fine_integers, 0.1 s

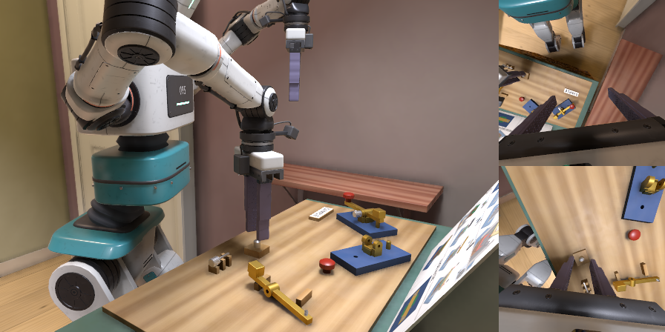R 361 -203 63, 0 -1 -100, 55 -84 1, 40. L 422 124 322, 0 0 -100, 0 100 0, 128. Base. Camera 444 -926 359, -13 97 -22, 99 14 0
36056,-20334,6282,30056,8925,16,3963,42232,12367,32186,5,31409,-7,12800,0,0,0

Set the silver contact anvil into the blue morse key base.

36073,-20235,5082,30056,8930,4,3963,42247,12369,32180,5,31410,-8,12800,-17,0,1
